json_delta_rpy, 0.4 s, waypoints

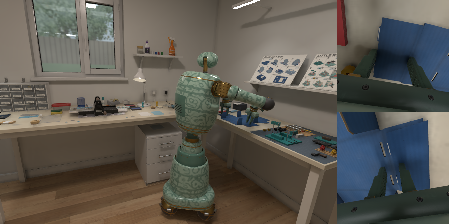R 508 -119 22, 2 24 -97, -2 -97 -24, 25. L 514 206 14, 0 -5 -100, -2 -100 5, 61. Base. Camera -794 -1231 501, 40 88 -26, 91 -40 4

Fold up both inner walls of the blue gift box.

{"right": {"position": {"x": -0.1, "y": 1.7, "z": -6.0}, "rotation": {"roll": 0.3, "pitch": 0.2, "yaw": 0.0}}, "left": {"position": {"x": 0.0, "y": -12.1, "z": 4.3}, "rotation": {"roll": -0.9, "pitch": 0.2, "yaw": -0.2}, "grip": 0.55}}
